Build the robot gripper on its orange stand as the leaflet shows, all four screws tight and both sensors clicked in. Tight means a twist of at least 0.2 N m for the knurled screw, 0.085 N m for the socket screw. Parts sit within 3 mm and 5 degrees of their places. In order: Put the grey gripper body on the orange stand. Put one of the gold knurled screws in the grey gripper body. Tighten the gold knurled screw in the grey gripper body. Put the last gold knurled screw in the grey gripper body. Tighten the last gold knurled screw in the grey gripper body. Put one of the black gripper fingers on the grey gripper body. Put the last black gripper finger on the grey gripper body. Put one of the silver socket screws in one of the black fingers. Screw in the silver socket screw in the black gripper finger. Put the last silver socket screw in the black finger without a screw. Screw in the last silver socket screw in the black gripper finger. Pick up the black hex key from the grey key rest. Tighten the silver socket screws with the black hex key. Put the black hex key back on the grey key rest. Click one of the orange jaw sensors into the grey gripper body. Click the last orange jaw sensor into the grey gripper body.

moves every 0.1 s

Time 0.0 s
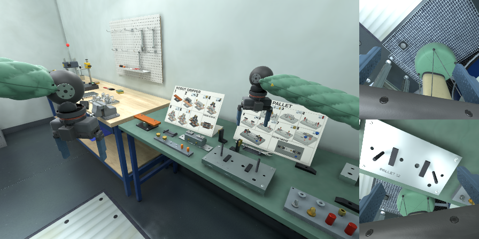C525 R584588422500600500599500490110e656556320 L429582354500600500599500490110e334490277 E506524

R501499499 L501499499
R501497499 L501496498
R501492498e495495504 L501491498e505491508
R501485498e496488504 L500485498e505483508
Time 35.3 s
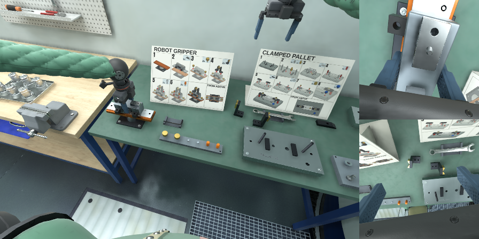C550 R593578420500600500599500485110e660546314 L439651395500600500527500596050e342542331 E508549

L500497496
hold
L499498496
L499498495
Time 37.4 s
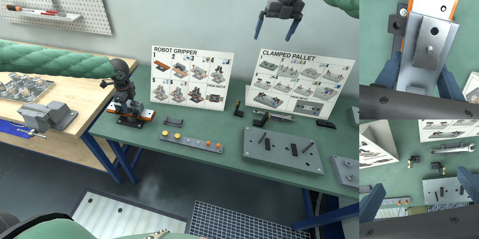C550 R593578420500600500599500485110e660546314 L439651395498600501526500596050e343542332 E508549

L497495497
L497494497
L496495497
L497496498
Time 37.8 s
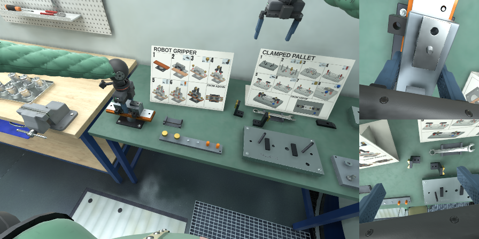C550 R593578420500600500599500485110e660546314 L438651394499600501526499596050e342542330 E508549

L497498498
L497499498
L498499498
L499499499
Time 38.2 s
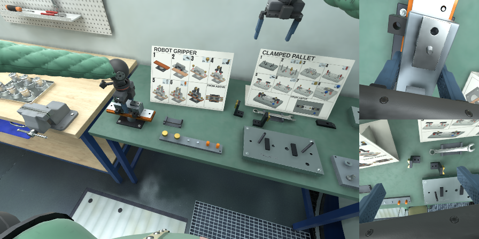C550 R593578420500600500599500485110e660546314 L439651395499600501527499596050e342543331 E508549

L501499499
L502499500500501501500
L502498500
hold
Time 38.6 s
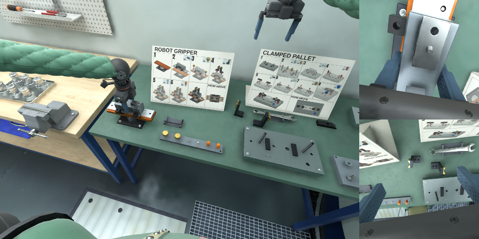C550 R593578420500600500599500485110e660546315 L439651395498600501527500596050e343543332 E508549

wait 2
L501497500
hold
L501497502
hold
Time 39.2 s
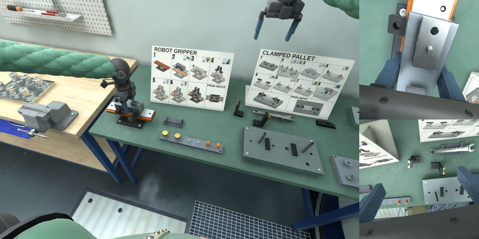C550 R593578420500600500599500485110e660546315 L439651396498600500527500596050e343543333 E508549

L502497503
L502496504
L501497504
L500497501501501501500
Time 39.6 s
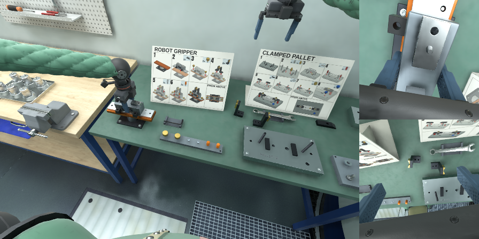C550 R593578421500600500599500485110e660546315 L439651396498600500527501596050e344543333 E508549

L500498499500500501500
L500498499499500502500
L500499499
L500499498499500502500
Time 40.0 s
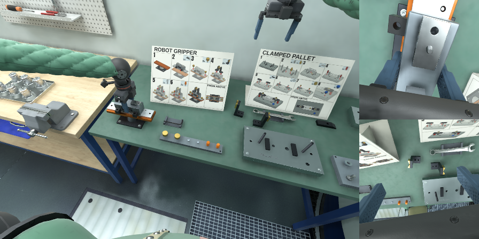C550 R593578420500600500599500485110e660546315 L439651395497600499527502596050e344543333 E508549

L499498498
L499497498
hold
L500497498
hold
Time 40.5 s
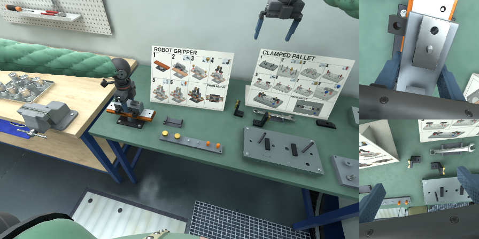C550 R593578420500600500599500485110e660546314 L439651395496600499527502596050e344543333 E508549

L501495500
L502494501
L503494500
L504495500
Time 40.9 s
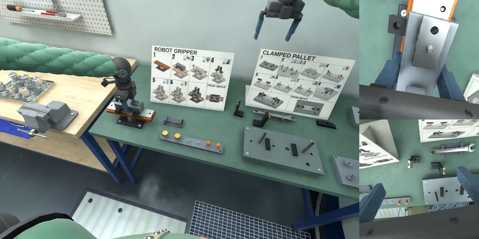C550 R593578420500600500599500485110e661546314 L439651395496600498527503596050e345542333 E508549

L504496501
L505496501
L506497500
hold
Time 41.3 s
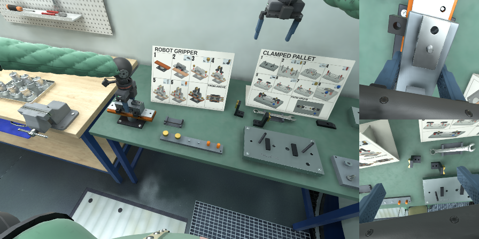C550 R593578420500600500599500485110e661546315 L440651396495600498527504596050e346543335 E508549

L505497499
L503496499501501500500
L501496498501502500500
L499496498500503500500
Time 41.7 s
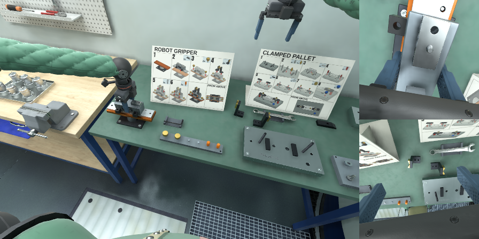C550 R593578420500600500599500485110e661546314 L439651395495600498527503596050e345543334 E508549

L498496498500502500500
L498496498500500500500
L498497498500497500500
L499497498500495500500
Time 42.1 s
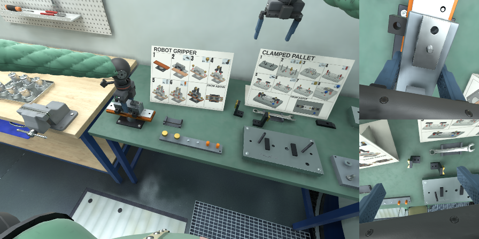C550 R593578420500600500599500485110e660546314 L438651395496600499526502597050e343543333 E508549

hold
L499498497
hold
hold
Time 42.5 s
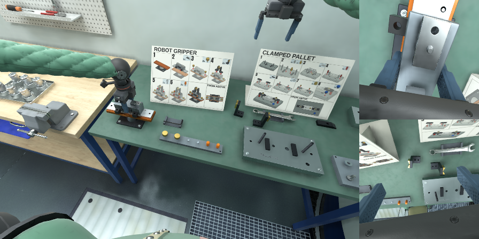C550 R593578420500600500599500485110e660546314 L439651395496600500525501597050e343543332 E508549

L499498496498498501500
L499498497498503501500
L500498497498506501500
L501498498498505501500
L501498498499503500500
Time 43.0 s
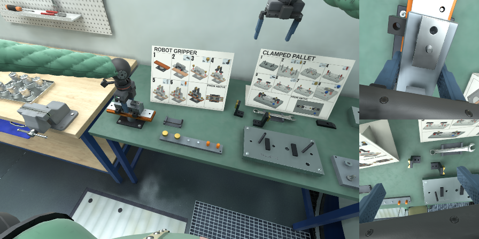C550 R593578420500600500599500485110e660546314 L439651395495600499528502596050e344543333 E508549

L501498497499500500500
L500498495
hold
L500497495
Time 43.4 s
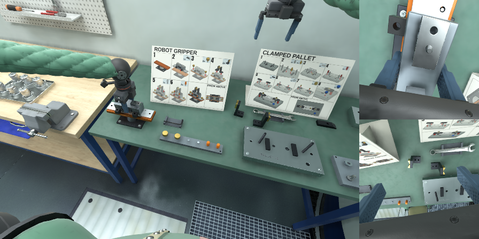C550 R593578420500600500599500485110e660546314 L439651395496600500527501596050e343543332 E508549

L499497494
L498498493
hold
L498497494497500501500
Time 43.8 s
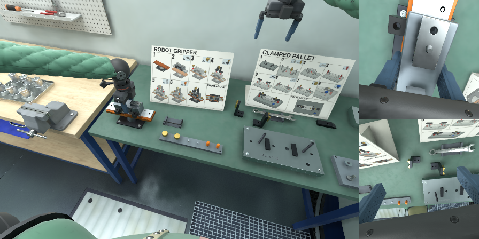C550 R593578420500600500599500485110e660546314 L438651394496600501527500596050e342543331 E508549

L499496495497499501500
L500494497497497501500
L501495499
L501496500498499501500
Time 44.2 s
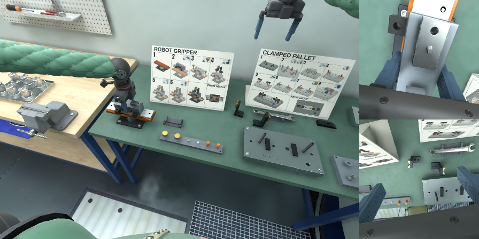C550 R593578420500600500599500485110e661546314 L439651395496600499526502597050e343543332 E508549

L501498500499503501500
L501498500500505501500
L501498500500505501500
L501498500499503500500
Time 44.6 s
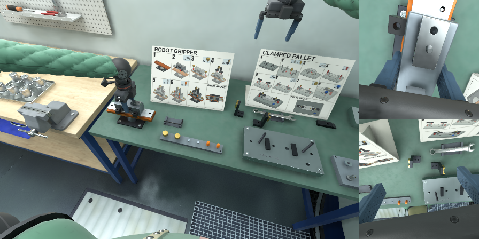C550 R593578420500600500599500485110e660546315 L439651396495600499528502596050e344544333 E508549

L501498500499498500500
L501498500500493500500
L500497499500494500500
L500497500
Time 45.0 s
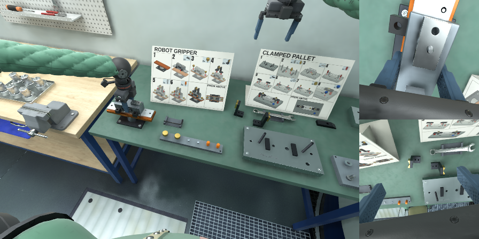C550 R593578420500600500599500485110e660546315 L439651396496600498524503597050e344544333 E508549

L500497501
L499495501
L498494502
L498494503
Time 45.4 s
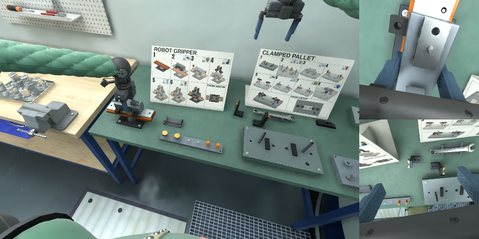C550 R593578420500600500599500485110e660546315 L438651395496600497524504597051e343544333 E508549

L498495504
L499496503502501500500
L500496501502505500500
L501497499501507500500
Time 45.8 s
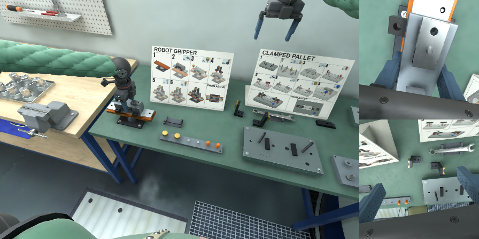C550 R593578420500600500599500485110e660546315 L439651396495600498527504596050e344544333 E508549

L502497498501506500500
L502497496501504500500
L502497496500499500500
L501496496499494500500
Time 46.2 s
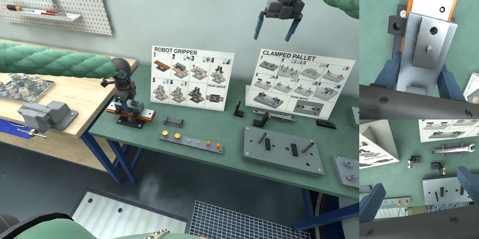C550 R593578420500600500599500485110e661546314 L439651395496600499527502596050e343545332 E508549

L501497496499491501500
L500497497499492501500
hold
L500497498
L501497499
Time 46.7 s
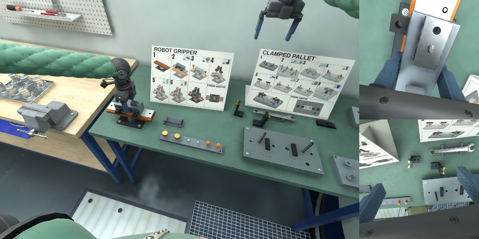C550 R593578420500600500599500485110e660546314 L439651395496600499522502597051e343545332 E508549

hold
L501498499
L502498499
L503497499
hold
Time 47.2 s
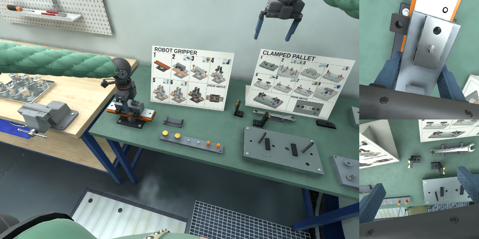C550 R593578420500600500599500485110e661546315 L440651395496600499522502598051e344545333 E508549

L504497498
hold
hold
L503497498499500501500
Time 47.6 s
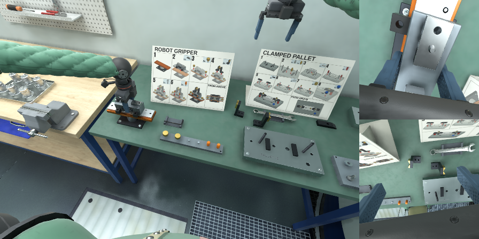C550 R593578420500600500599500485110e661546314 L440651395496600498521502598051e344545333 E508549

L501497498499505501500
L499497498499510500500
L498497498500508500490
L498500498499503500460
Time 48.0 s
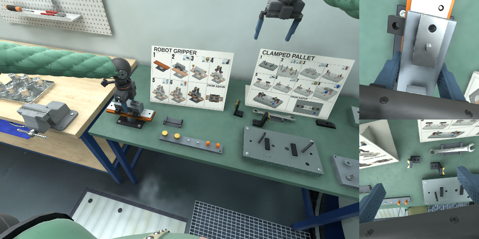C550 R593578420500600500599500485110e660546314 L439651395495600499530502595051e343545332 E508549

L498497499499499500490
L499497499499495500490
L500497498499494500490
hold
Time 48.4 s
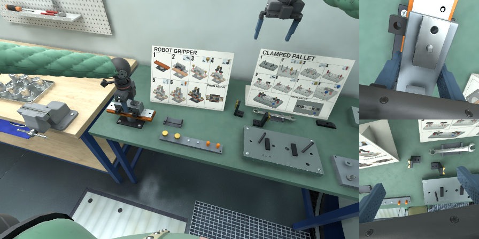C550 R593578420500600500599500485110e660546314 L439651395496600499526502597050e343546332 E508549

hold
hold
hold
hold
L501495499500500500500
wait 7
L501498498500500500522
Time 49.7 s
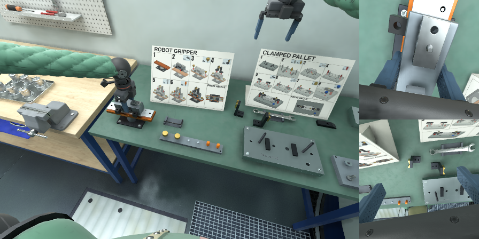C550 R593578420500600500599500485110e660546314 L439651395496600499526502597050e343546332 E508549

hold
hold
hold
hold
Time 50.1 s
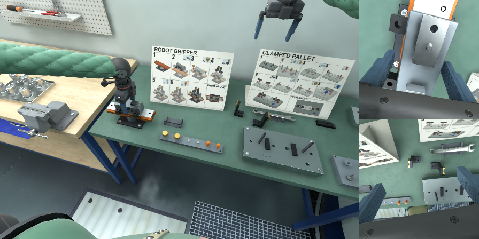C550 R593578420500600500599500485110e660546315 L439651395496600499526502597072e343546332 E508549

L500492499500497500500
L500482499500496499500
L506473495500499498500
L515469488501501498500
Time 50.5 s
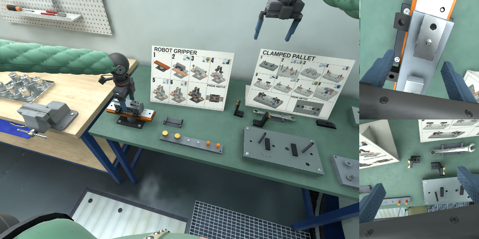C550 R593578420500600500599500485110e660546314 L440644395498600499523502597072e341544330 E508549

L527474480501502500500e512490512
L537483475501503501500e521491521
L543496472500503501500e524498525
L543508471499503500470e527506527
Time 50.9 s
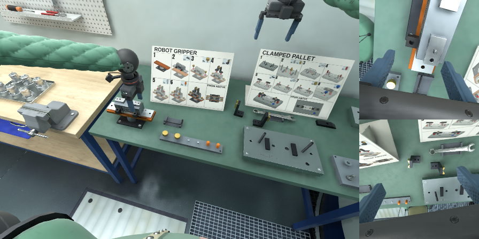C550 R593577420500600500599500485110e660546315 L454637385497600500527500596072e346540336 E508549

L542519470499503499500e531510529
L540525471500503499500e532514529
L538529472500503499500e534516529
L537528473500503498500
